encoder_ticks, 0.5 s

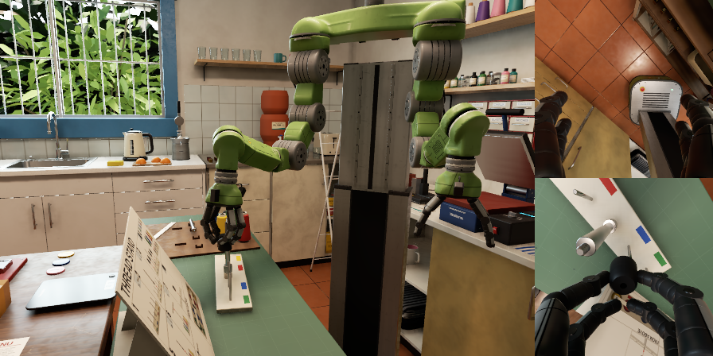R joints 6 0 33 75 138 124 41, 537 -243 154, 14 -1 -99, -1 100 -1, 26, tips 19 -21 147, 18 21 147, -18 10 144, -18 -11 144. L joints 18 -39 64 90 64 -153 136, 358 288 207, 0 0 -100, 0 -100 0, 126, tips 18 74 147, 18 -74 147, -18 -74 147, -18 74 147. Torso joints 848. Base. Camera 1263 288 484, -86 -47 -18, -48 88 1
2116,2043,2427,2901,3613,3454,2509,26,19,-21,147,18,21,147,-18,10,144,-18,-11,144,2253,1607,2772,3069,2774,313,3594,126,18,74,147,18,-74,147,-18,-74,147,-18,74,147,848,0,0,2048

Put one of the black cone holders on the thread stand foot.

2105,2050,2398,2891,3646,3411,2525,11,19,-14,144,18,10,144,-18,10,143,-18,-11,144,2254,1606,2772,3070,2775,313,3593,126,18,74,147,18,-74,147,-18,-74,147,-18,74,147,848,0,0,2048
